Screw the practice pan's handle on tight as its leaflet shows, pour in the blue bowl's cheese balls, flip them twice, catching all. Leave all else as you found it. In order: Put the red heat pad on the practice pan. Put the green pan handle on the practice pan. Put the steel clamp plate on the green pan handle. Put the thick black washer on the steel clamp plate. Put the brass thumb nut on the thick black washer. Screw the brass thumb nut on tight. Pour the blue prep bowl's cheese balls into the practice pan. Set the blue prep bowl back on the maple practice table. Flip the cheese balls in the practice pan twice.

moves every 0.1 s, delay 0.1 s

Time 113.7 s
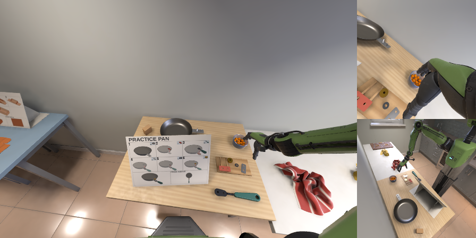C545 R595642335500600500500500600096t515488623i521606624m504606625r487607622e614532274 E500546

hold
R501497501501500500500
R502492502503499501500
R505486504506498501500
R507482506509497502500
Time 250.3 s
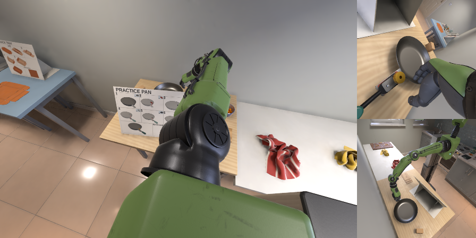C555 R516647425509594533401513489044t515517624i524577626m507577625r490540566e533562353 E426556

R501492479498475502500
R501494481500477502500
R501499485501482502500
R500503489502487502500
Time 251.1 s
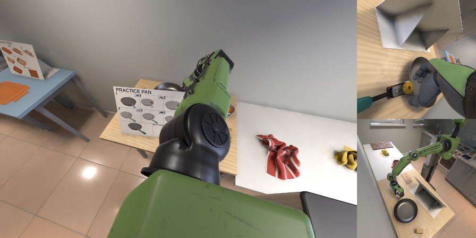C555 R516648416492593536413511453044t515517624i524577626m507577625r490540566e535563352 E426556

hold
hold
R499504499501501499500
R499508498501501498500
R499512497502502498500
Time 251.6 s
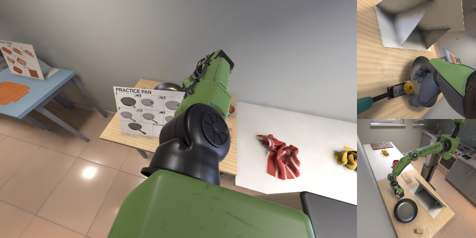C555 R516650416494593537412513454044t515517624i524577626m507577625r490540566e535563352 E426556

R499513498503502499500
R500512498503502499500
R500509499503501499500
hold
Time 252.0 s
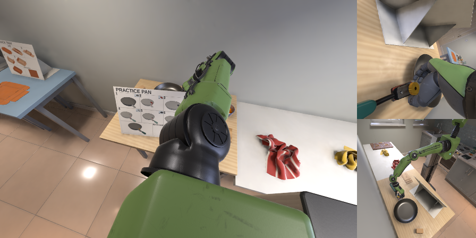C555 R515655415496591540411516456044t515517624i524577626m507577625r490540566e536564351 E426556

hold
R500500500
hold
Rt500504500i500495500m500496500
Rt500505500m500495500
Ri500494500m500495500
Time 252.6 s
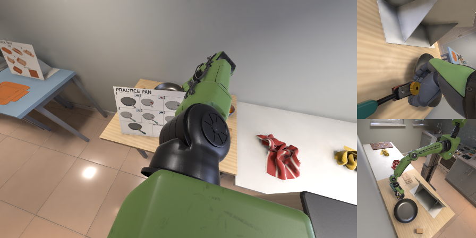C555 R516655415497591541411516457038t515520624i524573626m507574625r490540566e536564351 E426556

Rt500504500i500494500m500495500
Rt500504500i500494500m500495500
Rt500504500i500494500m500495500
Rt500504500i500494500m500495500
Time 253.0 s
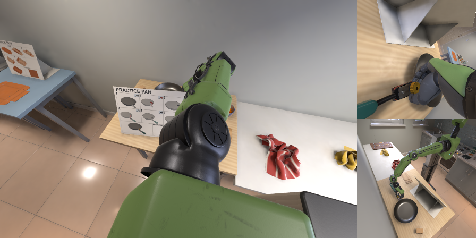C555 R516655415496591541411516457028t515524625i524566626m507568625r490540566e536564351 E426556

Rt500499500i500496500m500495500
Rt500502499i499498499m500499499
Rt500507499i499497499m499498499r500500499
Rt501513497i499496498m499497498r500500497
Rt501514497i499494498m500495498
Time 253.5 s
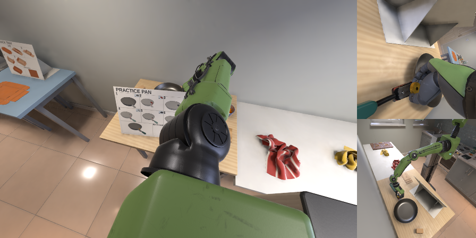C555 R516655415496591541411516457025t515525624i524565625m506566625r490540564e536564351 E426556

Rm500495498r500500497
Ri499493498r500500497
R499499500499502500500
R499499501495511498500r500500497
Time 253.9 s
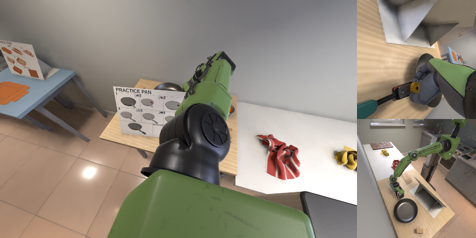C555 R516655415497592540411516457025t515525624i524565625m506566625r490540561e536564351 E426556

R498499502490522495500
R498499503486534495500r500501497
R498498504484542496500
R499499505484547499500
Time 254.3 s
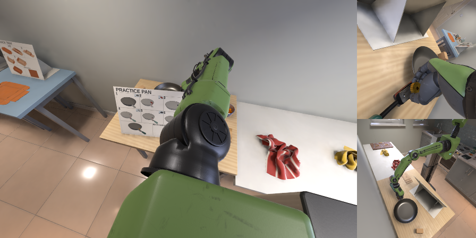C555 R516655416518597515402517503024t514526624i525564625m506567625r490541558e533561353 E426556

R500500505485549502500t504511498i498494499m500493498r500501498
R502500504486549505500
R503500504486548507500
R506501503486547511500i499497499m500491497r500501499
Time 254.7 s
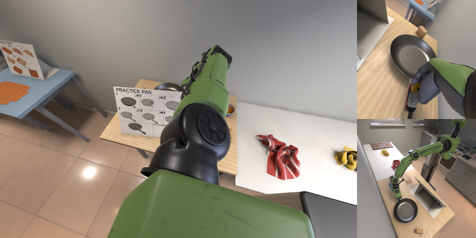C555 R516655416509598484424517562022t517527624i524561625m506568625r490542556e533560353 E426556

R508501503486545515500
R509501501487539518500t499509498m500492498
R508501500489531518500
R505501499493517512500
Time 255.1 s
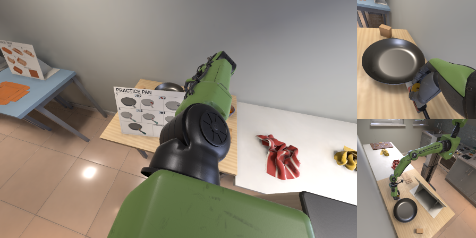C555 R517655416474592471459516590022t516527624i524561625m507568625r490543555e538566350 E426556

R502501499497506505500
R499500499
R500500499t499510497i500499499m499491497
hold
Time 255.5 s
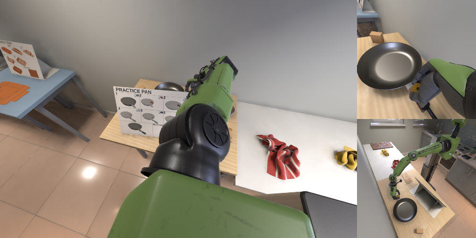C555 R517655416472591471460517590022t516527624i524561624m507568625r490543555e539567349 E426556

hold
Ri500499500m500493498
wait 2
Rt499508498i500500501m499493498
Rt499506498i500501500m499494498
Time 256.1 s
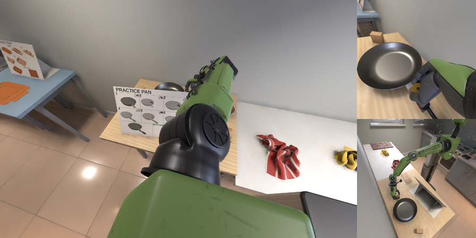C555 R517655416472591471460517590023t515526624i524561625m506568625r490543555e539567349 E426556

Rt499505499m499495499
Rt500502500i500500499m500498500
Rt501500500m501501500
Rt500498500i500502500m501502500
Rt500497500i500504501m500503500
Rt500496500i500505501m500504500
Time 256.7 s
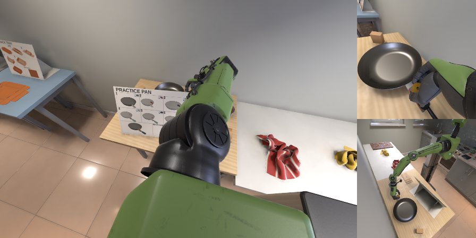C555 R517655416472591471460517590029t515524624i524565625m507571626r490543555e539567349 E426556

Rt500494500i500513501m500508500r500498505
Rm500505500r500499505
Ri500508500r500500506
Ri500502500r500499506
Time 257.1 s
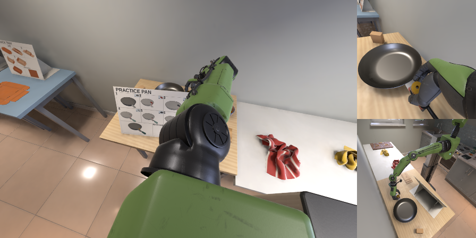C555 R517655416472591470460517590042t515519624i524576626m507576626r490542560e539567349 E426556

R499499500501498498500
R497499500504490492500r500499504
R496499499508479486500
R494499498511467483500r500500501
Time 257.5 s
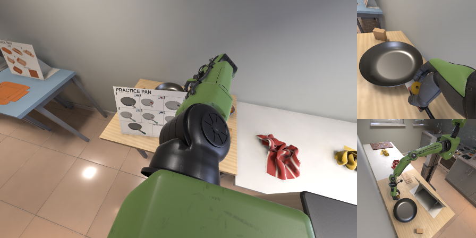C555 R517655416490596474445517582043t515518624i524576626m507576626r490541566e537564351 E426556

R494499497513459483500
R495499497514456486500
R497499496514454490500
R499499496514453494500
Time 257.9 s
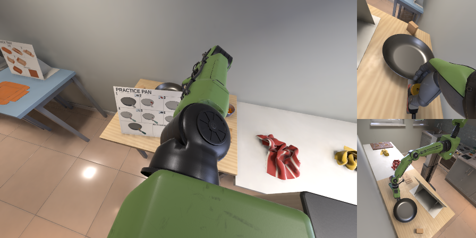C555 R516655416518598497409518537043t516518624i524576626m507576626r490541566e532560353 E426556

R500499495515453497500
R501500495516453499500
R502500495516454501500
R503500496516460504500t499500500
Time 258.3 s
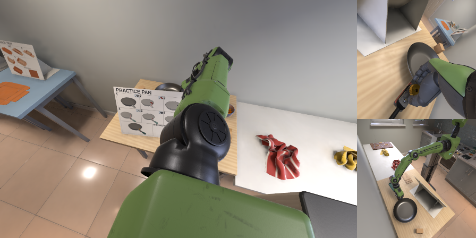C555 R516655415509595530404517477043t516518624i524576626m507576626r490541566e534562353 E426556

R503500497514468505500
R502501498509481504500
hold
hold
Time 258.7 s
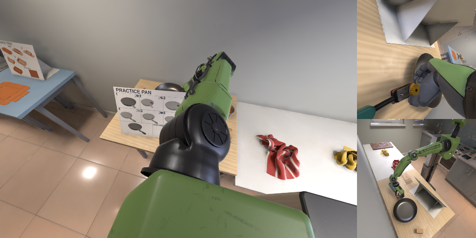C555 R516656415496591541411516457043t515518624i524576626m507576626r490541566e537565351 E426556

hold
hold
R503500501501500500500i500494500m499494500
R505500502502500501500
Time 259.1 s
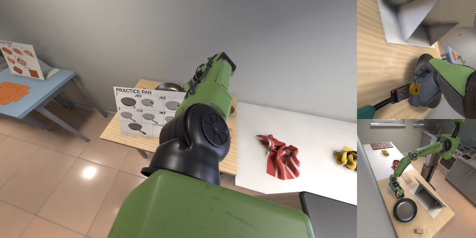C555 R517655415497591541411516457042t515518624i524575626m507575626r490541566e537565351 E426556

R505500502i500494500m500494500
R502500501499501500500i500494500m500494500
R499500501494510498500i500499500m500494500
R498500502489522495500m500494500
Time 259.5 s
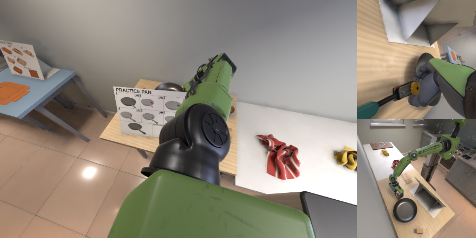C555 R518655416501593538408515465034t515518624i524568626m506567626r490541566e537565351 E426556

R497499503486534495500t500503500i499497499m500498499
R498499503484542496500t501507499i499495499m500497498r500500498
R499499503484546499500t501511498i499493498m500496497r500500497
R501500504484548502500t501510498i500495499m500495498r500500497
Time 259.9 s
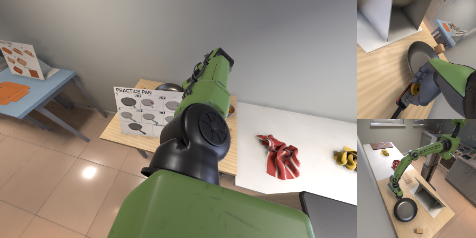C555 R518656416519597513402517512027t515524624i523564625m506567625r490541564e534561353 E426556

R503500504485548505500t500508499i500495499m500493498r500500497
R505500504486548507500m499492498r500500497
R507499504486548510500i500497500m499490497r500500497
R508499503486546514500t500505499i500498500m499489497r500500497
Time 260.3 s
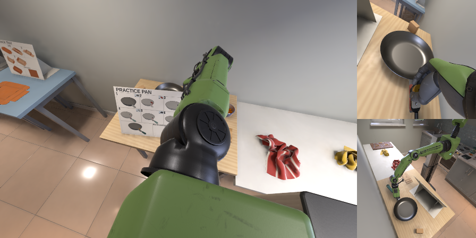C555 R518655416507598481429518568018t516529623i523559624m506566625r490541561e534561353 E426556

R508500502488539517500i500497500m500490497r500501497
R507501500491531518500t500505499m500493498
R504501500495518512500t500504499i500497500r500501498
Rt500504500m499496500r500501498
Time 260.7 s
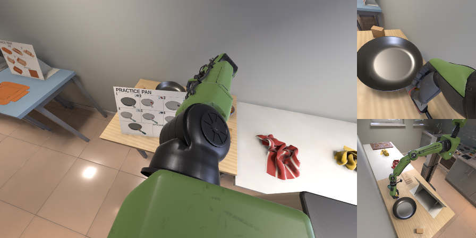C555 R519655417475593472461517591008t516534622i523556624m507559624r490542558e539567350 E426556

Rt500503500i500498500m499495499
Rt500503500i499498500m499495499r500501499
R501500499t500503500i499497500m500495499
Ri500497500m500495499
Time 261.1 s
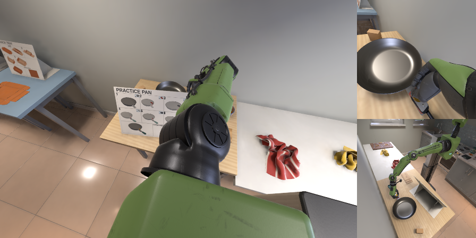C555 R519655417474593472462517591002t516538622i522554624m506557624r490543556e539567349 E426556

R500500500500500500500t500503499i500497499m500494498
R500500500t500503499i500497499m500494498
Rt500503499m500494498
Ri500498500
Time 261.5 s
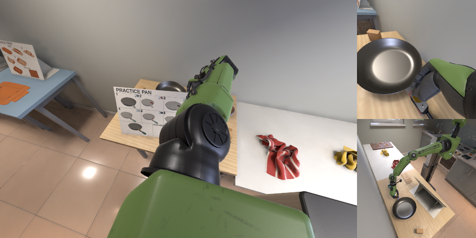C555 R519655417474593472462517591000t516539622i523551623m507554624r490543556e539567349 E426556

hold
Rt500503499i500498500m499495498
hold
R501499500t500498501i500504501m499501500r500499502
R501497500t499487502i501515502m500512501r500499505
R501495500499499500500t499479503i501525502m500518501r500498509
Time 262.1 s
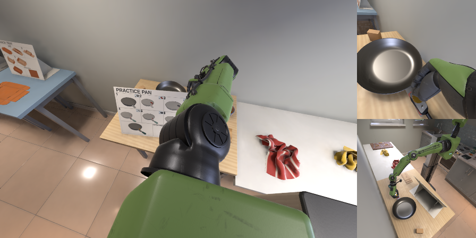C555 R519655417474593472462517591000t516539622i523552624m506555625r490542557e539567349 E426556

R500494500t499481501i500521500m500520500r500498508
R499494500498499501500t500487501m500513500r500499505
R499494500m500506500
R500494500498499500500t500498500i500502500
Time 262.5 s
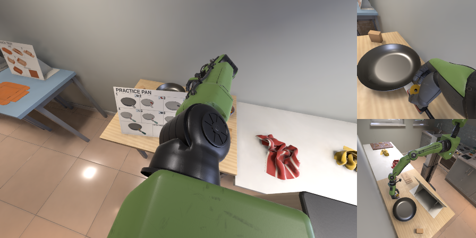C555 R519653417474592470460518590044t515517624i523575625m506576625r490540566e538566350 E426556

R500494500
R500494500499499501500
R500494500499499501500
R500494499498499501500
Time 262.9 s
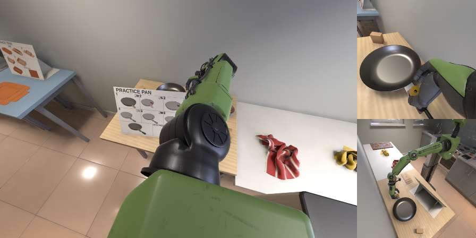C555 R519651417474591468459520589044t515517624i523576625m506577625r490540566e538565350 E426556

R500495500
R500497500
hold
hold
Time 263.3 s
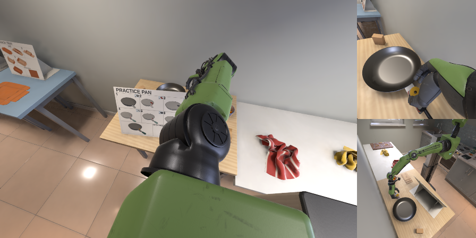C555 R519649417474590466458521589044t515517624i523576625m506577625r490540566e537565351 E426556

R500499499501497499500
R499498499502494499500
R499497499504490499500
R499496499506486498500
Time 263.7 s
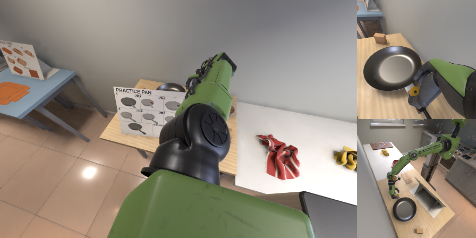C555 R519648417477592467452519586044t515517624i523576625m506577625r490540566e537565351 E426556

R499495499508481498500
R499494498510477497500
R499494497511474497500
R499494497512473498500
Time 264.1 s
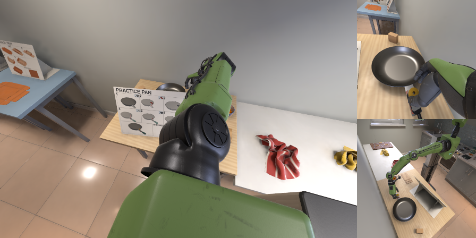C555 R519647417489596473431512572044t515517624i523576625m506577625r490540566e536565351 E426556

R500495497512474498500
R501495497512474498500
R500495497512474499500
R499495497512474499500
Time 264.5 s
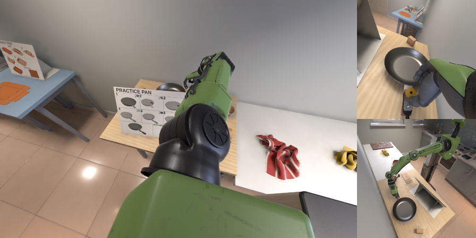C555 R520645417499600490407503538044t515517624i523576625m506577625r490540566e535565351 E426556

R500496496512474499500
R501497496512474499500
R501499496513474500500
R501500496513475500500
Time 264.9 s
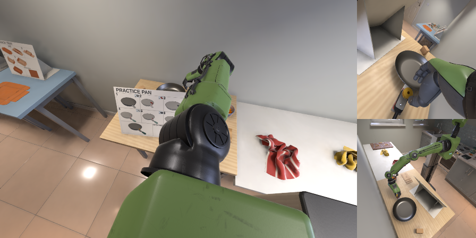C555 R520644416501600506400501506044t515517624i523576625m506577625r490540566e535565352 E426556

R501503497513476501500
R502505497513479501500
R501507497511483501500
R501507497508488500500
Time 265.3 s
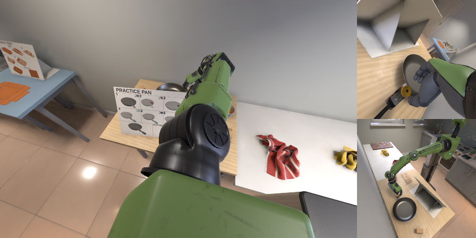C555 R520645416494596526404502471044t515517624i523576625m506577625r490540566e536566351 E426556

R500508498506493499500
R500509499504498499500
R500506499502500500500
hold
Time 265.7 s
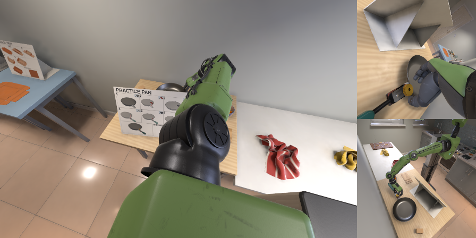C555 R520648415493595531406504466044t515517624i523576625m506577625r490540566e537566350 E426556

R500500500
hold
hold
R500504500501501500500
R499509500503501499500
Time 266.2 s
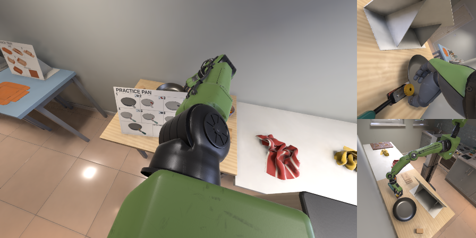C555 R520649415493595531406504466044t515517624i523576625m506577625r490540566e538567350 E426556

R499513500504501499500
R499513500504502499500
R500511500503502499500
R500509499
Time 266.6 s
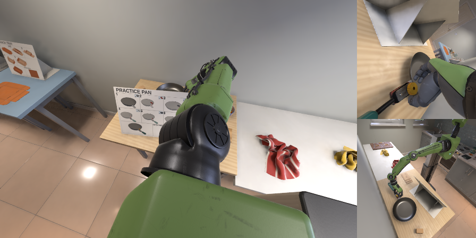C555 R520654416495593536405507468044t515517624i523576625m506577625r490540566e539568349 E426556

R500505499501501500500
hold
R499499500501500500500
hold
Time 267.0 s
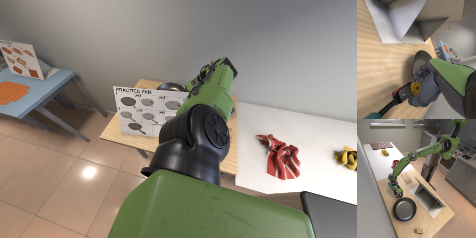C555 R520655416495593537405508469044t515517624i523576625m506577625r490540566e539568349 E426556

hold
Rt500504500i500496500m500495500
Rt500505500
Rt500505500i500496500m500495500
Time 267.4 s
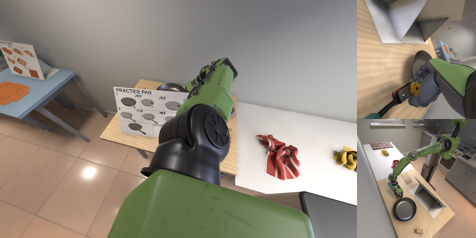C555 R520656416495593538405508469041t515519624i523575625m506574626r490540566e539569349 E426556

Rt500504500i500496500m500495500
Rt500504500i500496500m500495500
Ri500496500m500495500
Rt500501500i500496500m500495500
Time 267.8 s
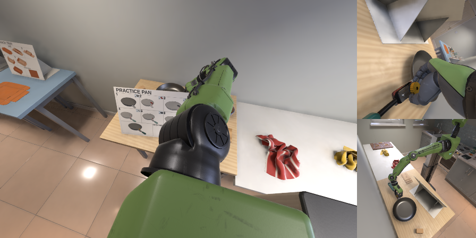C555 R520656416495592538405508469030t515523624i523569625m506567626r490540566e539569349 E426556

Rt500499500i500496500m500495500
Ri500496500m500494500
Ri500495500m500500499
Ri500495500
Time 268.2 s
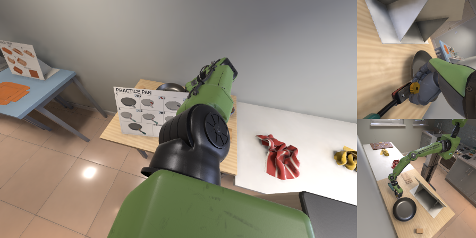C555 R520656416495593538405508469028t515521625i524565625m506564626r490540566e539569349 E426556

Ri500495500
Rt500505499i500499499m500496499
Rt501510498i499498499m500494499r500500498
Rt501515497i499496498m500492498r500500497
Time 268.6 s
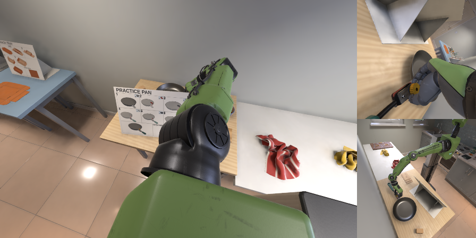C555 R520656416495593538405508469026t515522624i524564625m506563625r490540566e539569349 E426556

Rt501513497i499495498m500494498
Rt501511498r500500497
Rt501508499i500496499m500495499r500500497
R500500500499502500500
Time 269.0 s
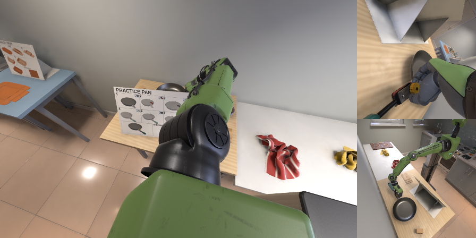C555 R520656416495593538405508469026t515523624i524564625m507563625r490540561e539569349 E426556

R500499501495509498500r500500497
R499499502490518497500
R498499503485529497500
R499499503482536499500t501509498m499494498r500501498
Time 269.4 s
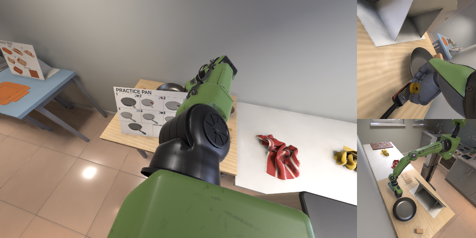C555 R520656416508597521400508498026t515523624i524564625m507563626r490540559e538566350 E426556

R500499504482540501500
R501500503483541503500
R502499503484541506500i499495499r500501499
R503499503485540509500t502511498
